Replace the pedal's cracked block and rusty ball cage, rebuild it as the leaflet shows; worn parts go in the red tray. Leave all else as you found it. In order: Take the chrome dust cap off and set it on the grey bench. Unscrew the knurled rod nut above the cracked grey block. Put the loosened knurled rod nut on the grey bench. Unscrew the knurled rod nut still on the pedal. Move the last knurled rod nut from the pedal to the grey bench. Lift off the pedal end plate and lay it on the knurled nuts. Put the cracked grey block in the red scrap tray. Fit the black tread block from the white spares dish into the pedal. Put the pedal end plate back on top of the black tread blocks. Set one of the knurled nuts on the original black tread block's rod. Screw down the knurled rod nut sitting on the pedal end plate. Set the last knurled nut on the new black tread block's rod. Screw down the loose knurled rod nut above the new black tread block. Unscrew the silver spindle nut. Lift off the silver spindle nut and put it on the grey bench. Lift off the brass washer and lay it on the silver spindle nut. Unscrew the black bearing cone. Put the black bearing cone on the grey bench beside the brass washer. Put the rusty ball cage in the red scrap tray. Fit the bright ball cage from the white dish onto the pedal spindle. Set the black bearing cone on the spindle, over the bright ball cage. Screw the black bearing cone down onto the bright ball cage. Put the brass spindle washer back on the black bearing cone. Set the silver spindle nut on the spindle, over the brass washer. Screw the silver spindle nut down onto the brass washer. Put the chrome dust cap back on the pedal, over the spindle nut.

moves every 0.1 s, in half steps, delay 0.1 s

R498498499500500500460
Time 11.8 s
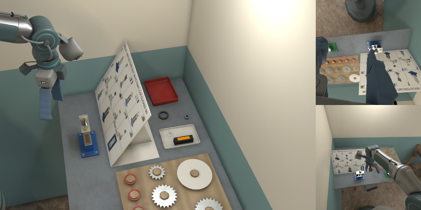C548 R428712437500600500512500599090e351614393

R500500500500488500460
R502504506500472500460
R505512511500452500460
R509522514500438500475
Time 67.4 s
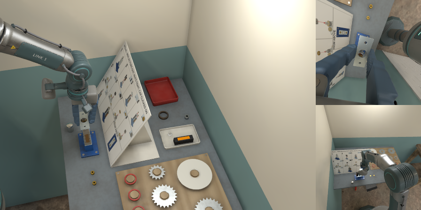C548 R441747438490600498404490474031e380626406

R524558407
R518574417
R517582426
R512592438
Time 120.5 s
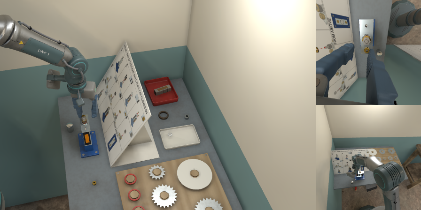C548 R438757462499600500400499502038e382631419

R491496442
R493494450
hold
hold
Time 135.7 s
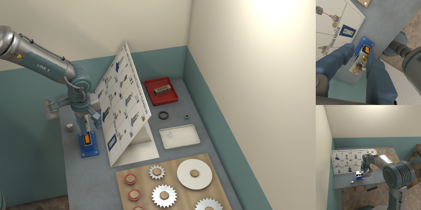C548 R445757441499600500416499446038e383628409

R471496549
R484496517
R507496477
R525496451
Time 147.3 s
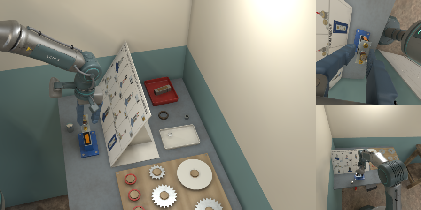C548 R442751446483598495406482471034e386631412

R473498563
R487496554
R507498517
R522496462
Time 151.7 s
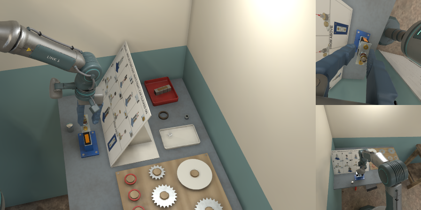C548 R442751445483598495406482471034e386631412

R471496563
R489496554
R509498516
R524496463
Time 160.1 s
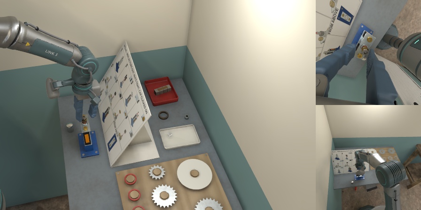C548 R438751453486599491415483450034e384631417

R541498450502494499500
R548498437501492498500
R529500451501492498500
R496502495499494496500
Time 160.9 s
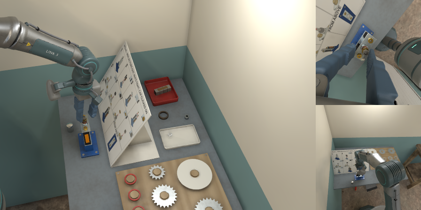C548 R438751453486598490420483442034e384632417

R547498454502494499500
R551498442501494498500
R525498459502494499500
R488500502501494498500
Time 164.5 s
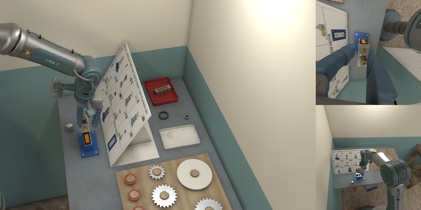C548 R441752446482598498402482487034e386631411

R496496554
R510498514
R519496459
R523496424
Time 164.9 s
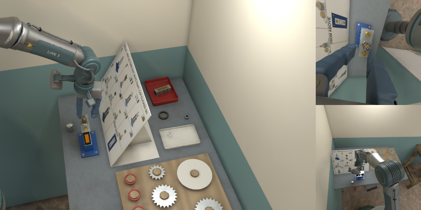C548 R439752456483598497403482483034e386632416

R514498431
R499498469
R487498527
R481496567
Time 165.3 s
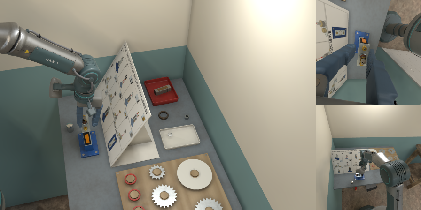C548 R441752446483599498403483483034e386631411

R495496558
R510498518
R519496459
R523496424
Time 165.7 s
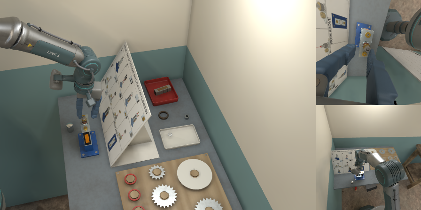C548 R439751456483598497403482483034e386632416

R515498433
R497498478
R480500536
R481496567
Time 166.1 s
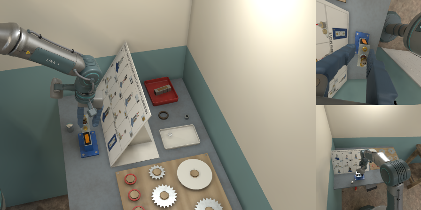C548 R441752446483598498403482483034e386631412

R495496552
R510498514
R521496460
R523496426
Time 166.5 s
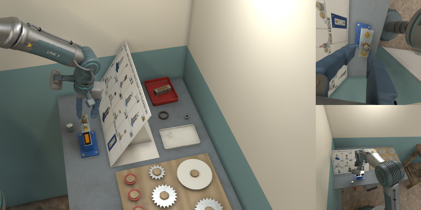C548 R439751456482598497403482483034e386632416

R512498436
R499498477
R481498533
R480496565
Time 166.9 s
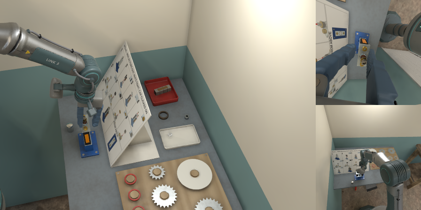C548 R441752446483598498403483483034e386631412

R487496552
R495498518
hold
hold
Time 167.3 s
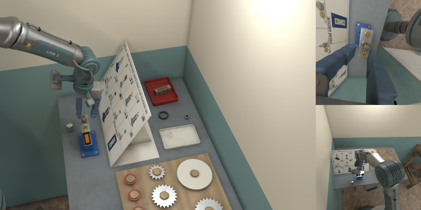C548 R439751455483599497403483483034e385632416

R498496494500518506500
R500498492498534513500
R501498489499544517500
R499498490501546516489
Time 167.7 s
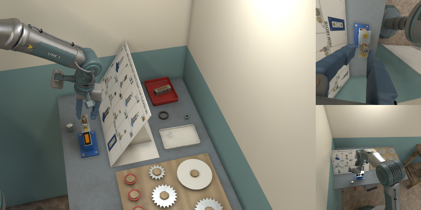C548 R439751455479598499402479495034e387633415

R496496489503546516500
R495496489505542515484
R498496492503526510500
R499498496
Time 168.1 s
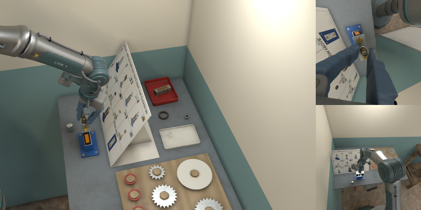C548 R439751453468594510410466527018e391635412

R499498498
R501498498500500500491
hold
hold
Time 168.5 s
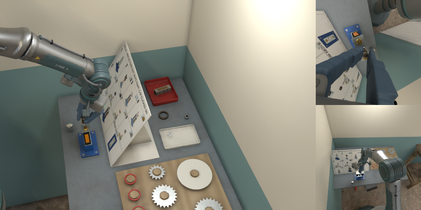C548 R439751452467594510411465529013e392635412

hold
hold
hold
R497498497502486499500
R498496494502472499500
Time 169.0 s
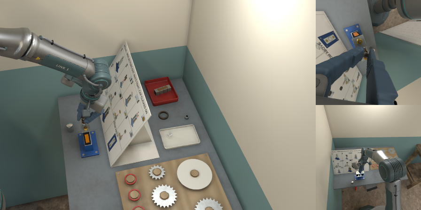C548 R439751452467594510410465525012e392635412

R498496494500466500500
R498496494499466498500
R499496496499474498500
R497494497500484500500
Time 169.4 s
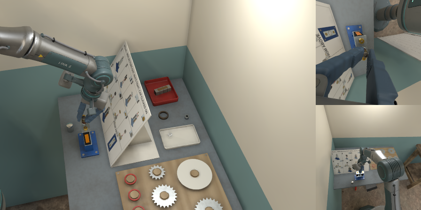C548 R439751452466594503406466507013e393636414

R498492499500492500500
R498490499
R498486499
R498484499
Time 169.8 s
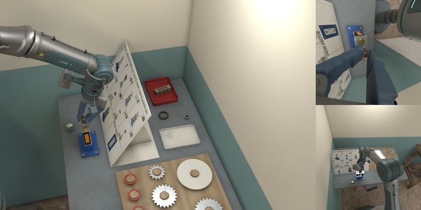C548 R440750452466594501406466503012e393636414

R497488497
R499490496
hold
R497496497
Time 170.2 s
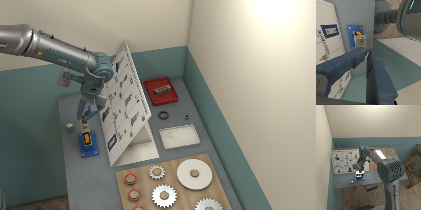C548 R440748451466594501406466502007e392635414

hold
R498496499
hold
R498494499500500500511
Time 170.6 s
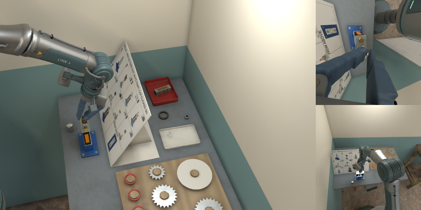C548 R440748451466594501406466503007e392635414

hold
hold
hold
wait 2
R495496504500492492516
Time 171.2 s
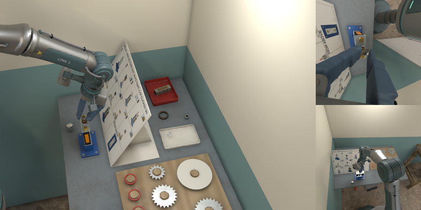C548 R440748452466594501406466503018e391635414

R493496511502486485500
R490496514502482480500
R490498514500482481500
R493500511501486483500
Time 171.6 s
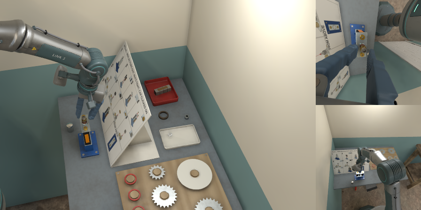C548 R439748453474596499404474495035e387633414

R494502508502490487500
R499510502502494493500
R500518500
R500516500
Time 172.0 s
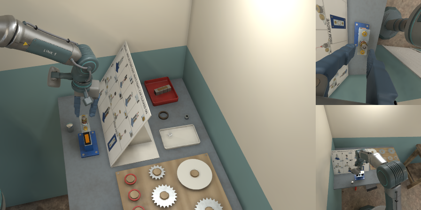C548 R438750455483599498402483486034e384631415

hold
hold
hold
R502496479
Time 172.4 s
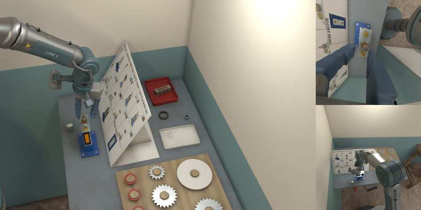C548 R438751456483598498402483487034e385632416

R508496464
R513496469
R514498491
R508500519
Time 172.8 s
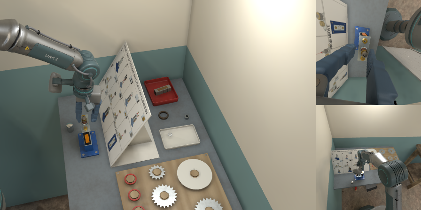C548 R440751451483599498402483487034e385631413

R501500537
R498498534
R495498516
R501498502499498498500
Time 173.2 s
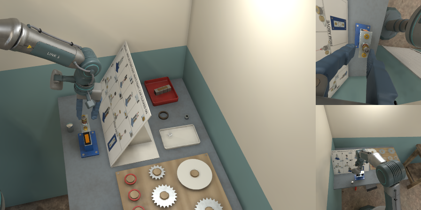C548 R439751455482598498403482487034e386633416

R508498493499494498500
R515496460
R519496427501494498500
R511496434501492498500
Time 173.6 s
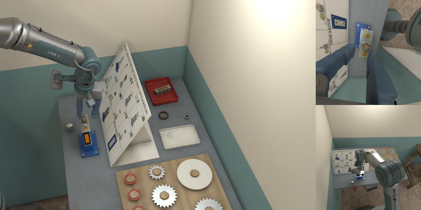C548 R439751454482598496403482485034e386632415

R497498478502492499500
R481500535500494500500
R479496567498494501500
R492496555498494501500
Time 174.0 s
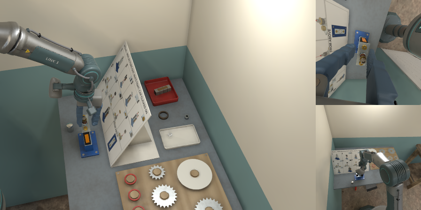C548 R440751450483599497404483479034e385631415

R509498516500494500500
R519496461502494499500
R525496425501494498500
R520498429501492498500
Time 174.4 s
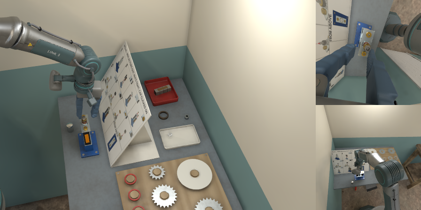C548 R439751455482598495405482476034e386632416

R503500468499492496500
R483498526497494497500
R474496565498494499500
R487496554499492498500
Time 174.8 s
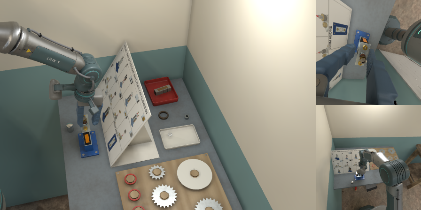C548 R440751450483598495406482471034e385632415

R507498515500494500500
R524496461502494499500
R533496429502494499500
R528498427499492498500
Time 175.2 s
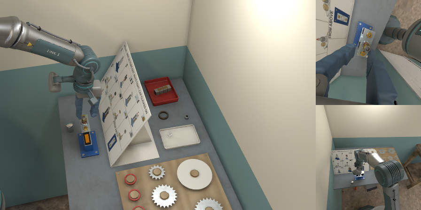C548 R438751455482598494407482468034e386632416

R506498467499494498500
R482500524496494495500
R467496562498494494500
R474496550
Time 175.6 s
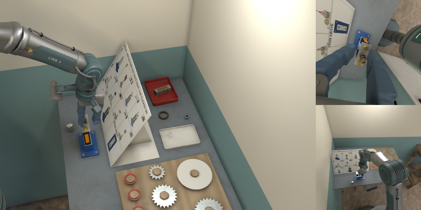C548 R441751448483598494409482464034e386631414

R488496516500498500500
R499498496
hold
R498498499500504500500
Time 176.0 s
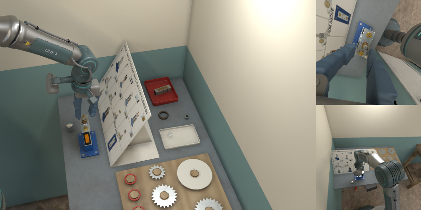C548 R438751454484598493409483462034e384632417

R498496501500514500500
R500496500500528500500
R504498501500542500500
R505498503502550499500
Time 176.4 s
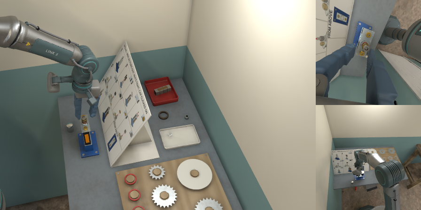C548 R438751455483598494406482471034e385632416

R503498503502550499500
R502496501499546498500
R502496501499538498500
R502498501500530500500
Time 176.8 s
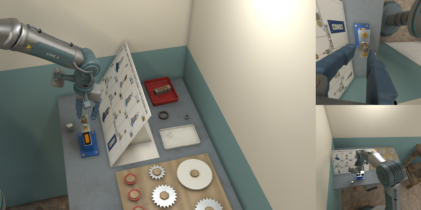C548 R439751456483598500402483504034e385632415

R510498499502514499500
R514498490502498499500
R507496456500490500500
R500496425499488498500
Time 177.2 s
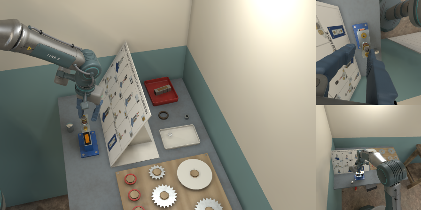C548 R440751456482598503403482516034e386632414

R496498434501488498500
R493498477501490498500
R493498538498490499500
R496496570498490499500
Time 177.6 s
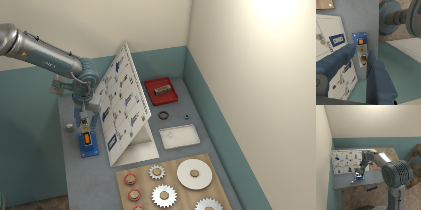C548 R440751447483598502402482508034e385630411

R506498555500490500500
R514498510500490500500
R512498457502490499500
R509496422501490498500
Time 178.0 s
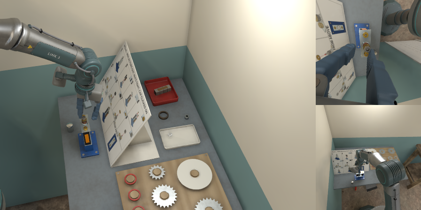C548 R440751456482598500402482502034e386632414

R506496431501488498500
R495498476499490498500
R486500536498490501500
R485498567498490501500
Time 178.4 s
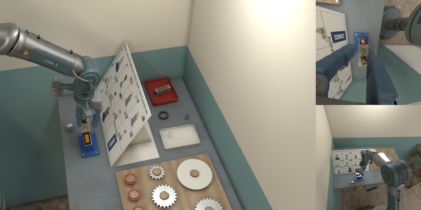C548 R441751446483598500402483495034e385630411

R493496552
R497498518
R499496496
R496496495502500499500
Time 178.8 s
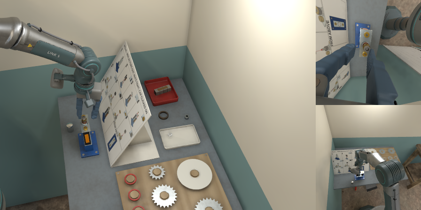C548 R439752456482598498402482491034e386632416

hold
R498496492500506508500
R497496484500510519489
R497498478499512525500
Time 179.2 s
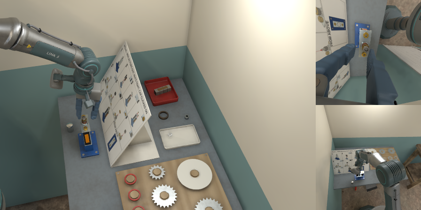C548 R439751455479598499403479493034e388633415

R496500480501512523487
R498498486500508515500
R498496494
R499496498
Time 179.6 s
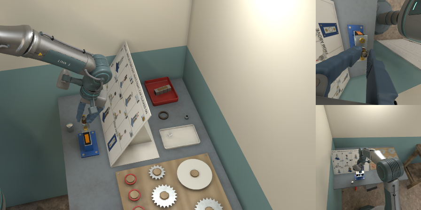C548 R439751452466594500406466499018e392636414

hold
R499498498
R499498498500500500491
hold
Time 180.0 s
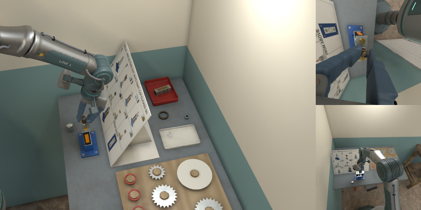C548 R439751452466594500406466499018e393636415

hold
hold
hold
R498498499499500498496
hold
